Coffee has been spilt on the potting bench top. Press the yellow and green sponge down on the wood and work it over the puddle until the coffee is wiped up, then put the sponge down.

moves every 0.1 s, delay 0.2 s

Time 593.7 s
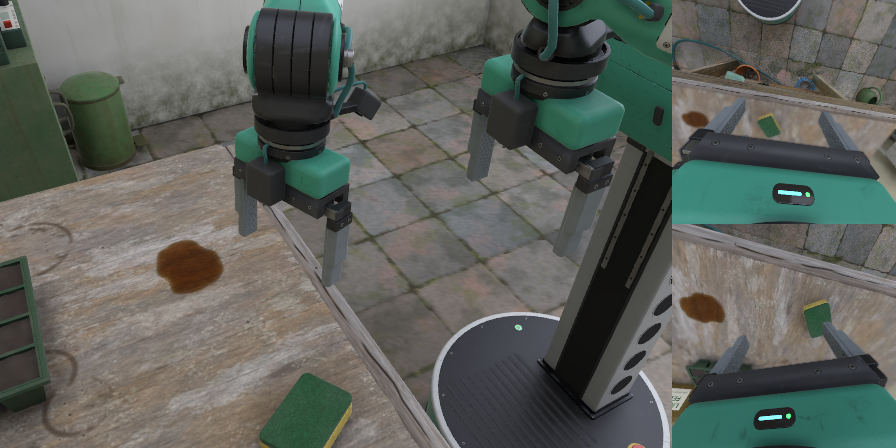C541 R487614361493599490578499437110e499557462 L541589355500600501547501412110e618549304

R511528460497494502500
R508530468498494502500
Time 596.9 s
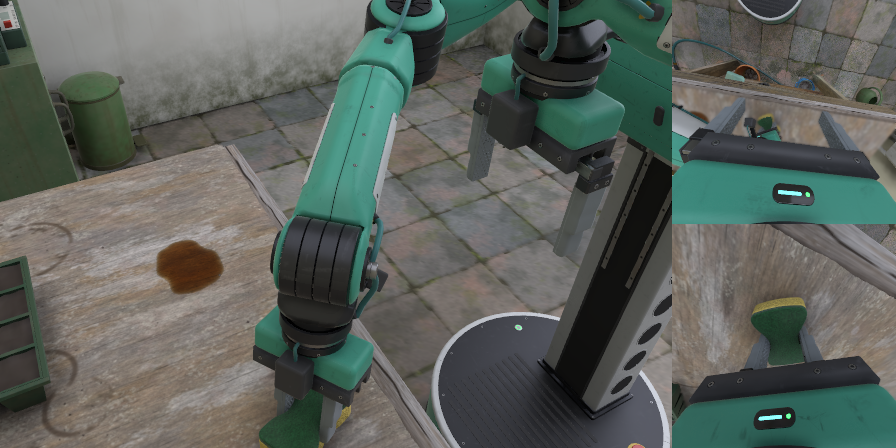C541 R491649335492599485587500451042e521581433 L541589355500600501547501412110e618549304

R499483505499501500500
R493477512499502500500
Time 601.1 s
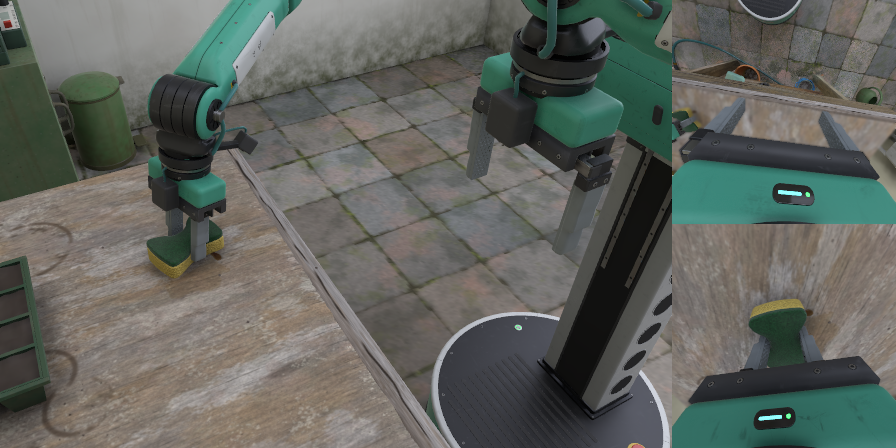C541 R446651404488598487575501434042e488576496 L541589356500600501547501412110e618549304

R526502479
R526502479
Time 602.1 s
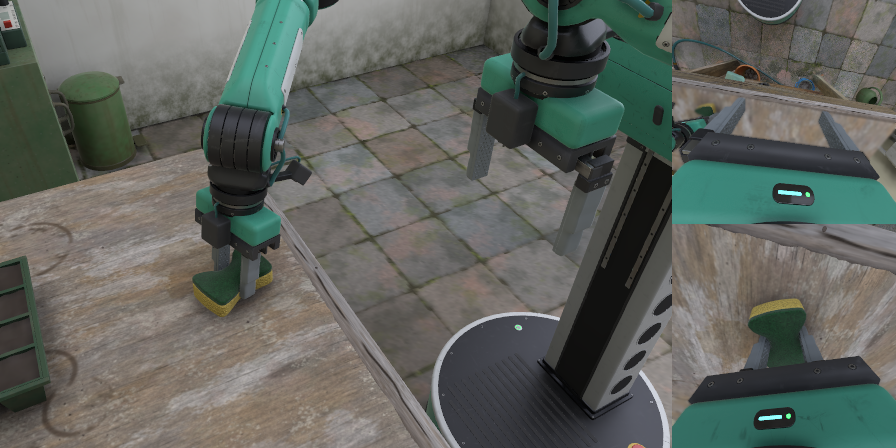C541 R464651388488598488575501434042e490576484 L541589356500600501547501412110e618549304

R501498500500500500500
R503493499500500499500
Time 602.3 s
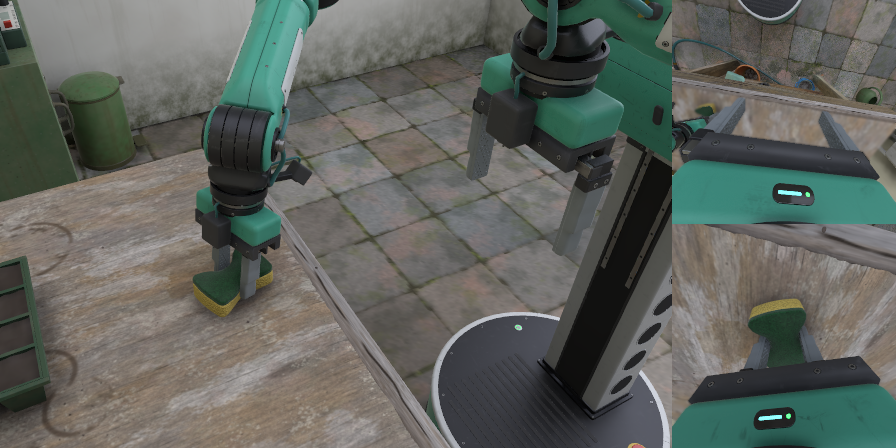C541 R464651388488598488575501434042e490576484 L541589356500600501547501412110e618549304

R506487496
R509481488
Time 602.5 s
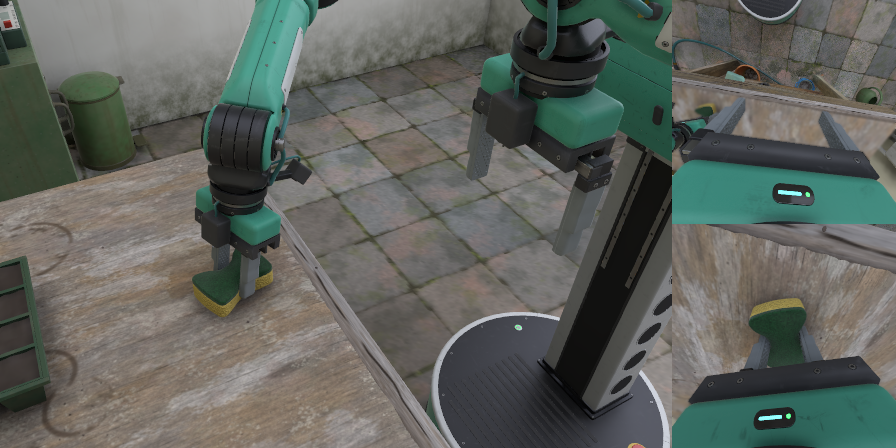C541 R464650388487598488575501434042e490576484 L541589356500600501547501412110e618549304

R511479480499500500500
R515489473
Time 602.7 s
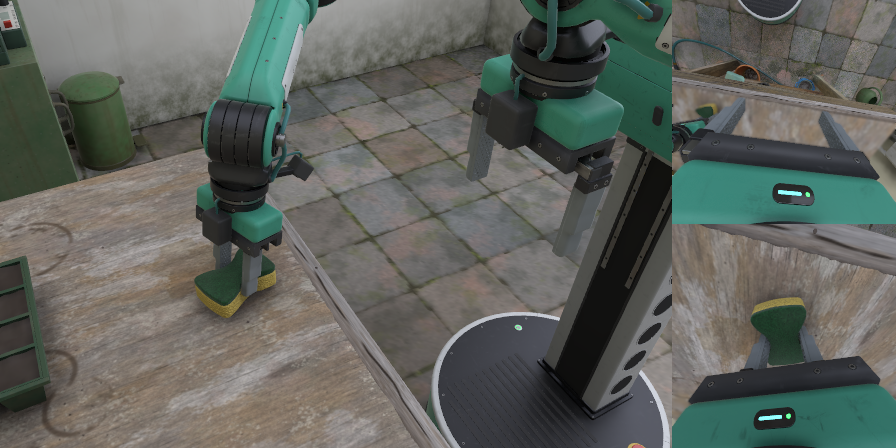C541 R466647387488599488575501434042e490575484 L541589355500600501547501412110e618549304

R517500470
R514511475
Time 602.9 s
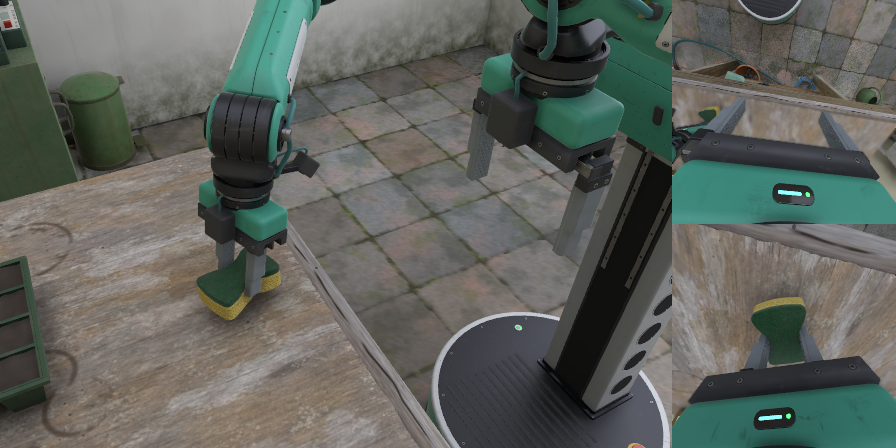C541 R468643381488598487575500434042e491573480 L541589356500600501547501412110e618549304

R508516485
R504514495
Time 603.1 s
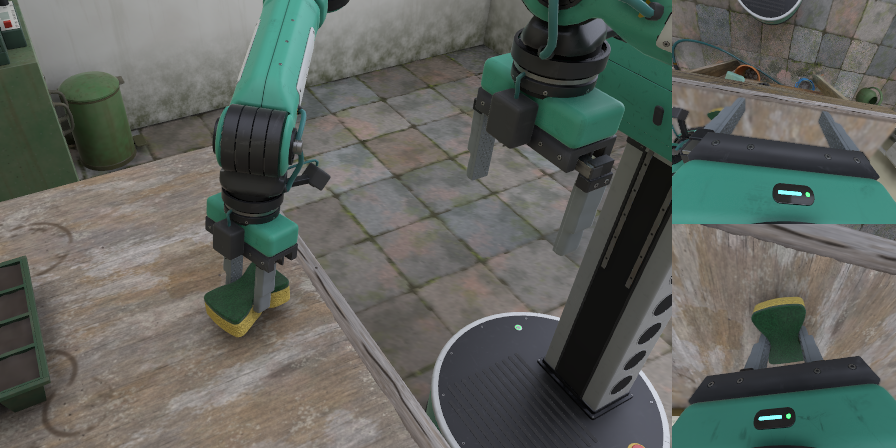C541 R472644375489599487575500434042e493574474 L541589356500600501547501412110e618549304

R501508500
R501504502
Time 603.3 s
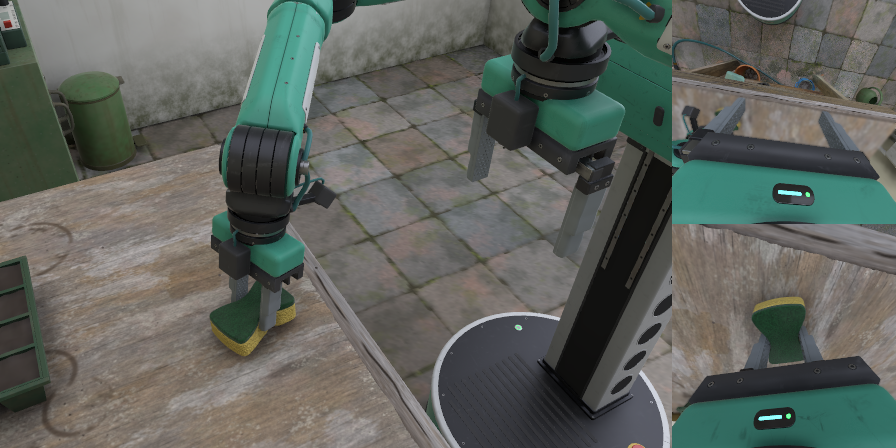C541 R473649372489599487575500434042e494576470 L541589355500600501547501412110e618549304

hold
R501502501
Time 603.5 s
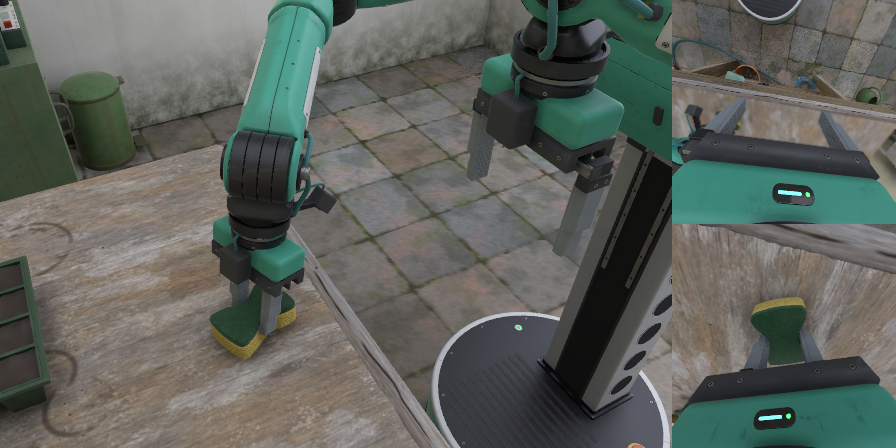C541 R473649372488598487575500434042e495577469 L541589356500600501547501412110e618549304

hold
R501501502500500500540
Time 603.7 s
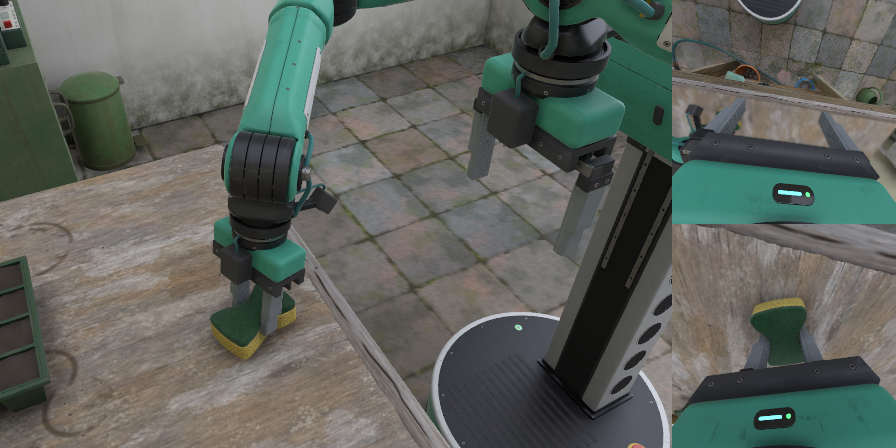C541 R473650372488598487575500434042e495577469 L541589356500600501547501412110e618549304

R501500502500500500540
R500499502500500500540
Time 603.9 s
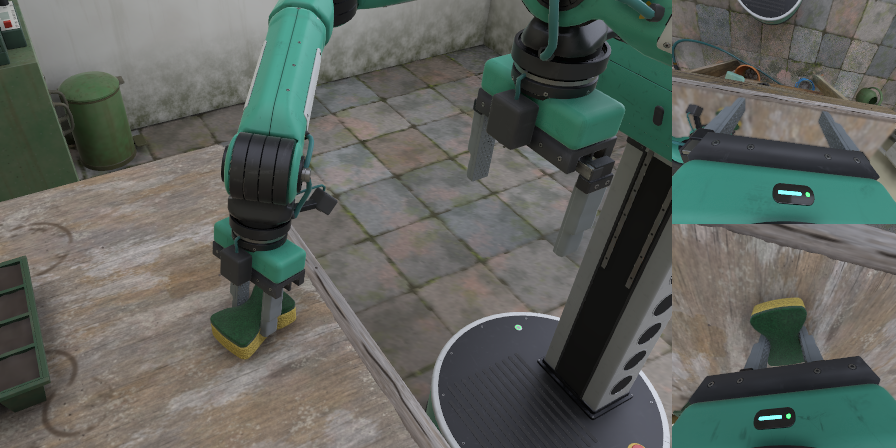C541 R473650372488598487575500434042e495577469 L541589355500600501547501412110e618549304

R500498501500500500540
R501495502500500500526
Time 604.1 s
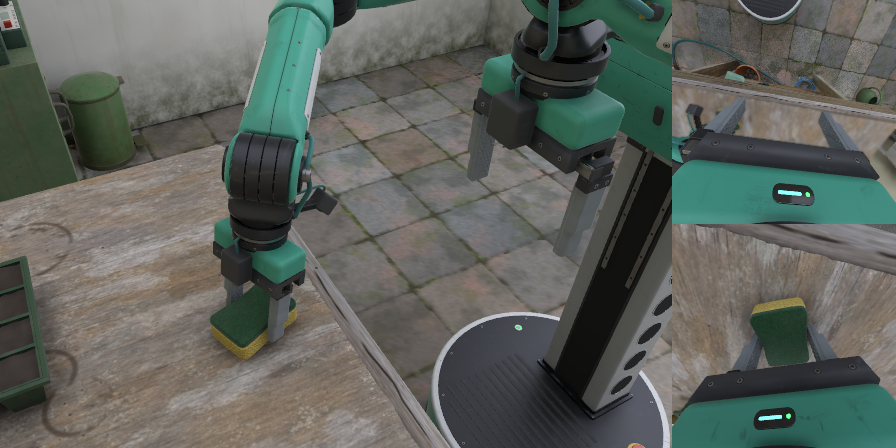C541 R473650372488598487575500434076e495577469 L541589355500600501547501412110e618549304

R501488502
R501481502
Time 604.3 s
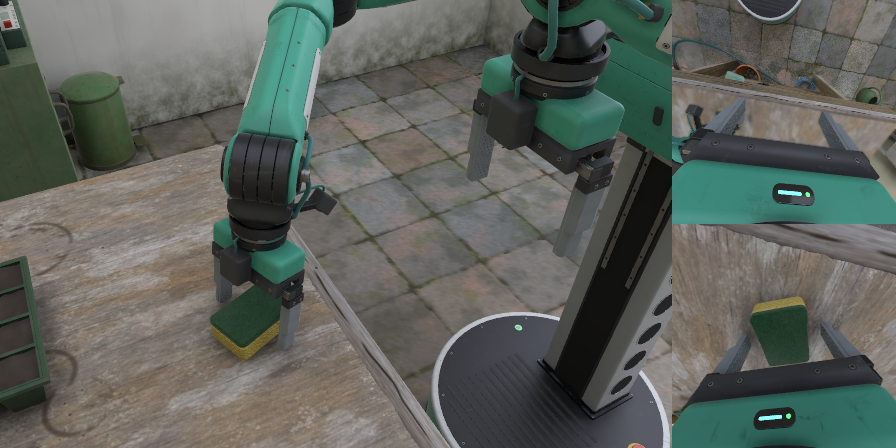C541 R473650372488599487575500434110e495577469 L541589355500600501547501412110e618549304

R501472502
R501464503
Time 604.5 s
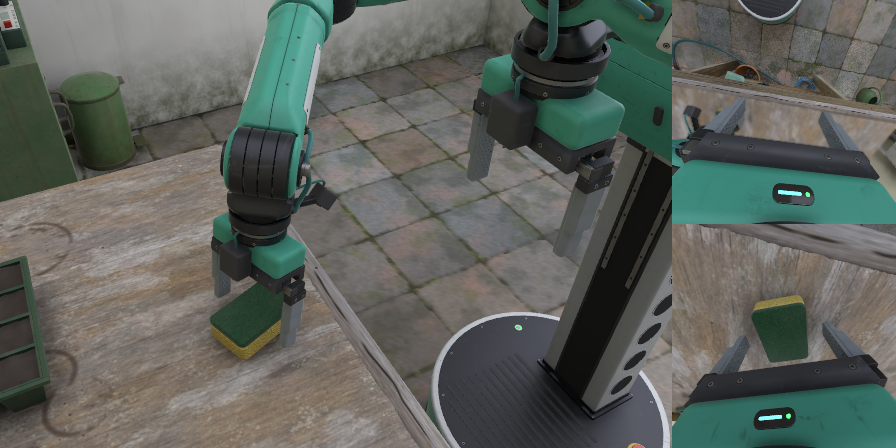C541 R473647372488599487575500434110e495576469 L541589355500600501547501412110e618549304

R502459506
R503458510
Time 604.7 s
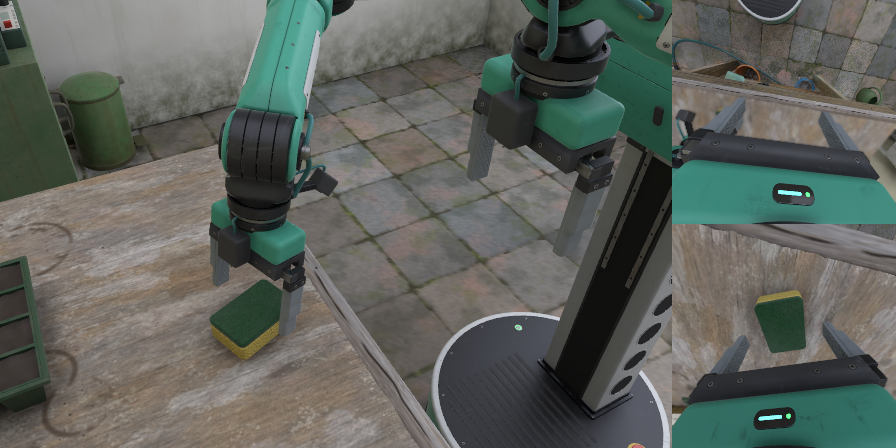C541 R473641372488598487575500434110e494573470 L541589355500600501547501412110e618549304

R504460514
R505464517
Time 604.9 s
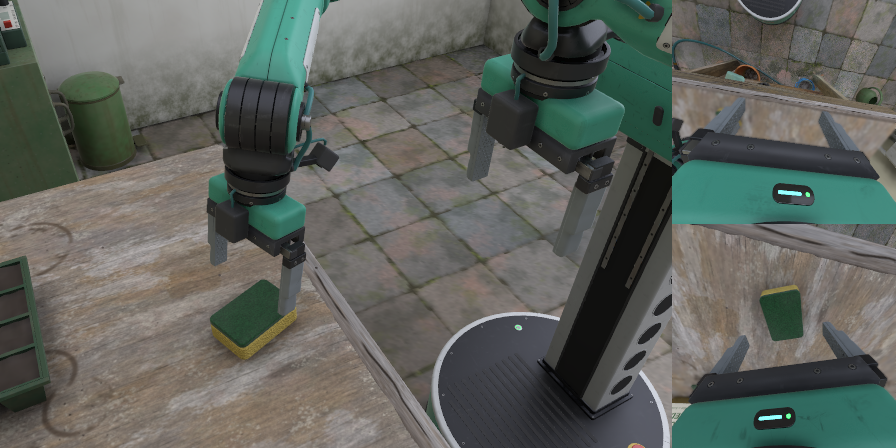C541 R473632373488598487575500434110e494569472 L541589355500600501547501412110e618549304

R505471517
R505479514
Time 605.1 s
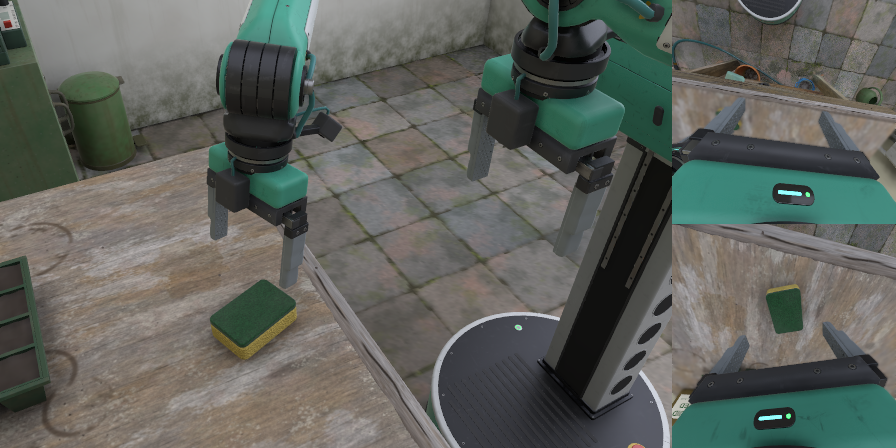C541 R474624376488598487575500434110e493564475 L541589355500600501547501412110e618549304

R503489508
hold
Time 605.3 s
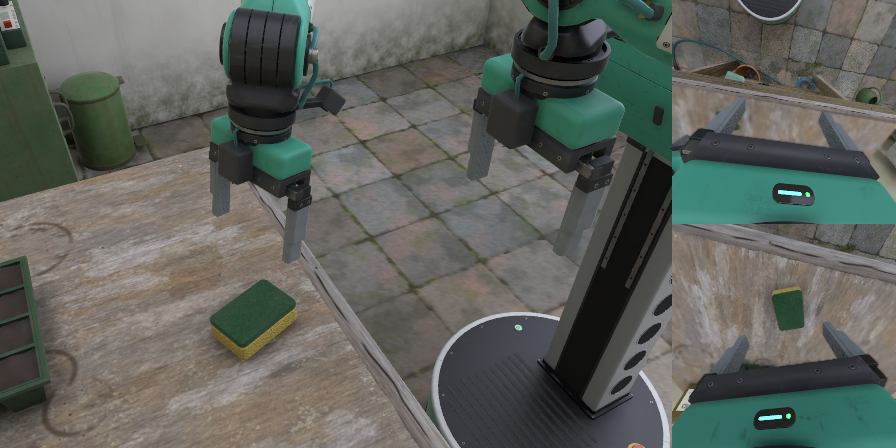C541 R475618379488598487575500434110e492561478 L541589356500600501547501412110e618549304

hold
hold
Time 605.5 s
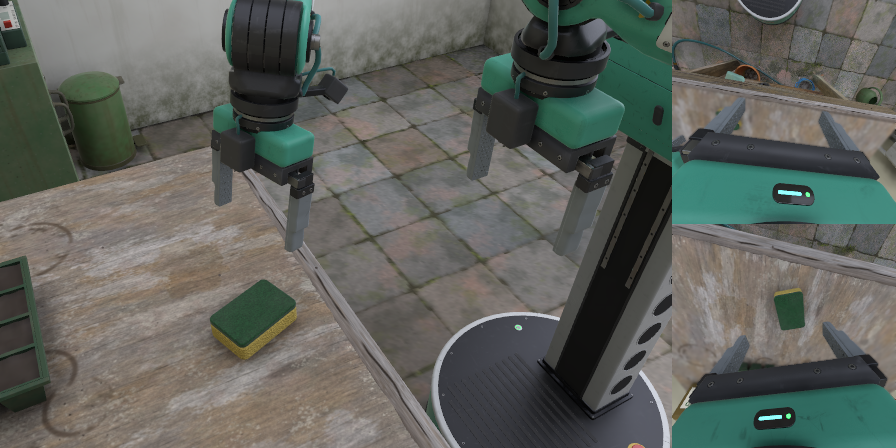C541 R476616380488598487575500434110e492559480 L541589356500600501547501412110e618549304

R501499502
hold
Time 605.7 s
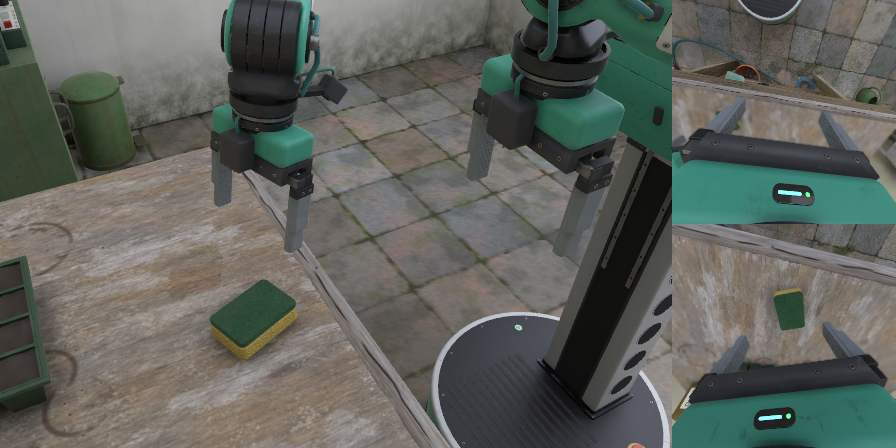C541 R475617380488599487575500434110e492559480 L541589355500600501547501412110e618549304

hold
hold
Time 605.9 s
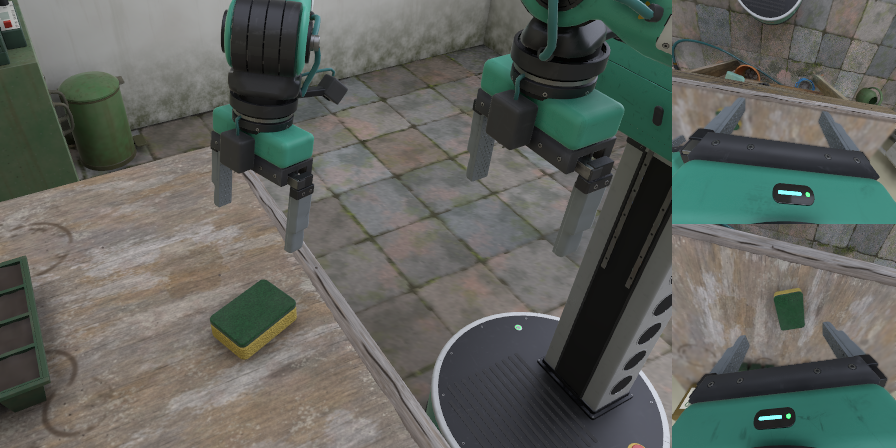C541 R476617380488599487575500434110e492559480 L541589355500600501547501412110e618549304

hold
hold
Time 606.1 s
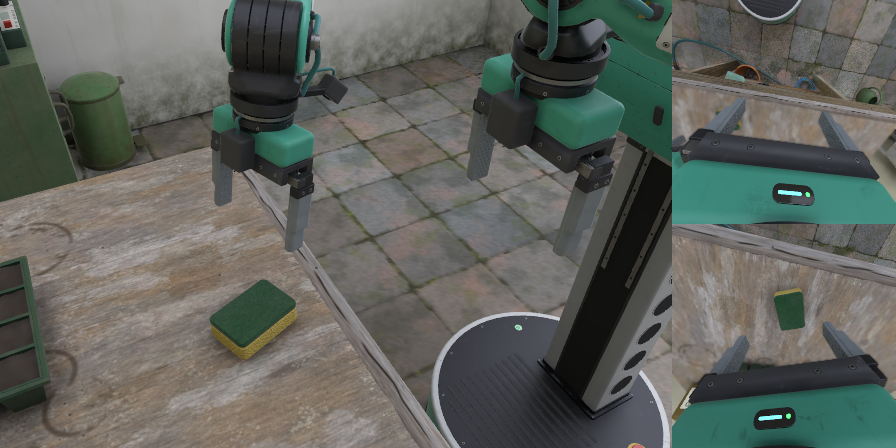C541 R476616380488599487575500434110e492559480 L541589356500600501547501412110e618549304

hold
hold
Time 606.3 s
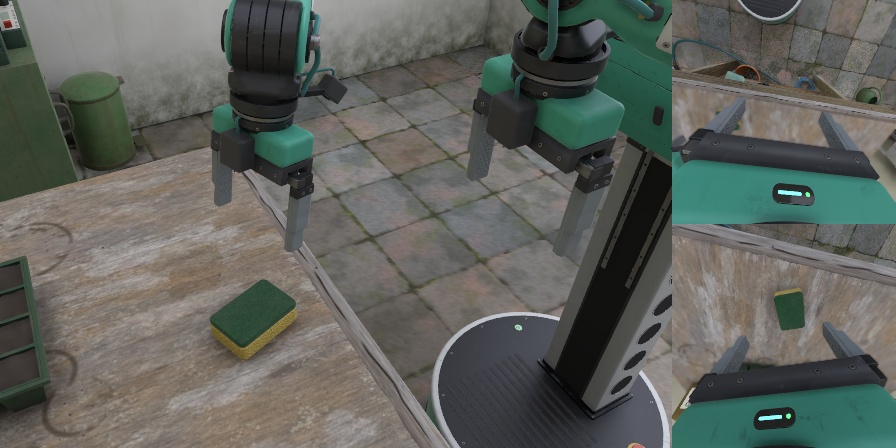C541 R475617380488599487575500434110e492559480 L541589355500600501547501412110e618549304

hold
hold
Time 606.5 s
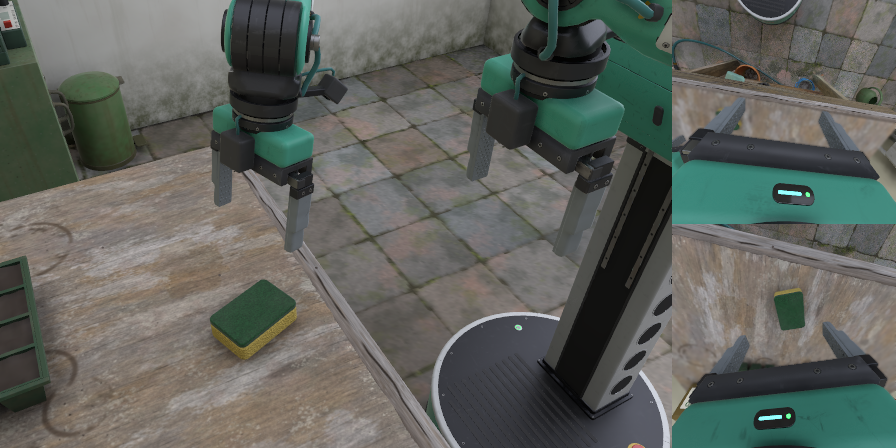C541 R475617380488599487575500434110e492559480 L541589355500600501547501412110e618549304

hold
hold
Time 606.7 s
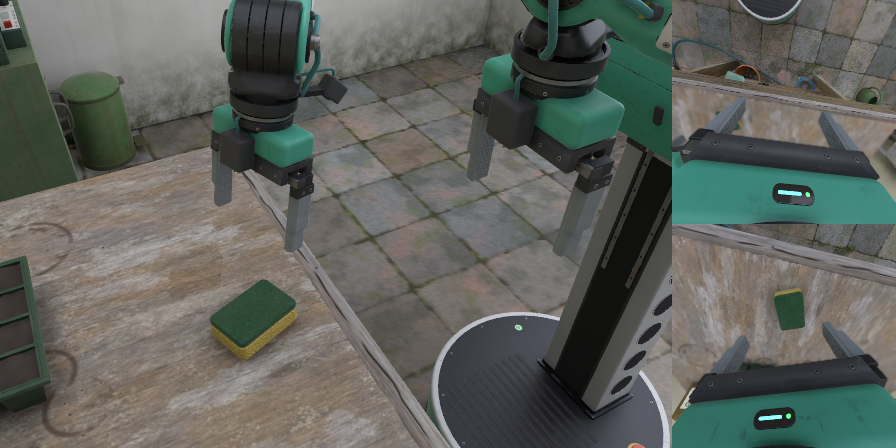C541 R476617380488599487575500434110e492559480 L541589356500600501547501412110e618549304

hold
hold
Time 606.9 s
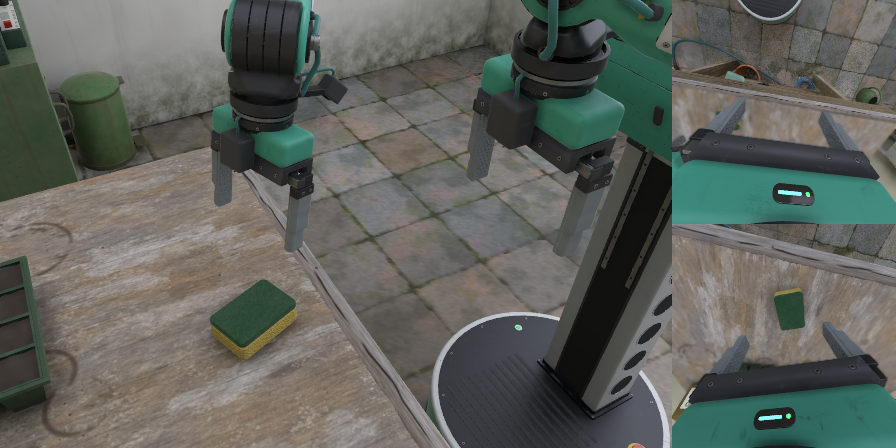C541 R476617380488599487575500434110e492559480 L541589355500600501547501412110e618549304

hold
hold
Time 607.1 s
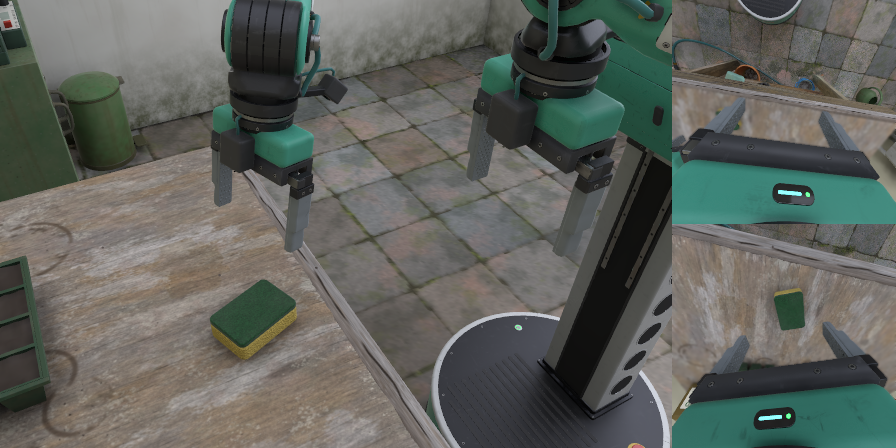C541 R476617380488599487575500434110e492559480 L541589355500600501547501412110e618549304

hold
hold
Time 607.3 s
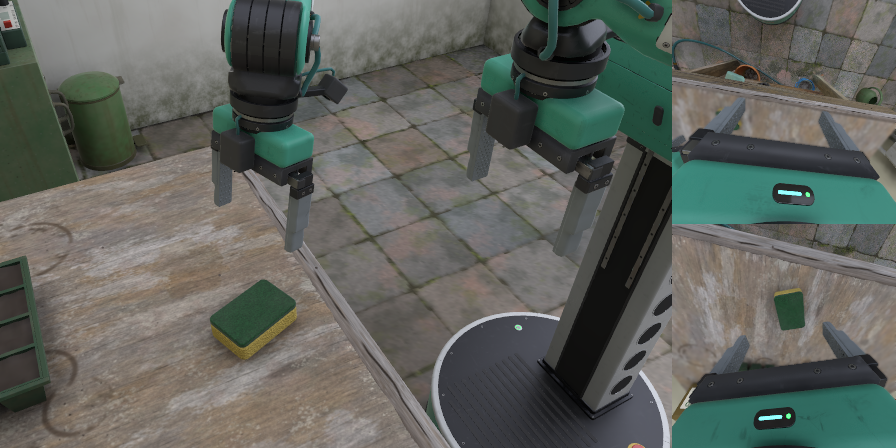C541 R476617380488599487575500434110e492559480 L541589356500600501547501412110e618549304

done
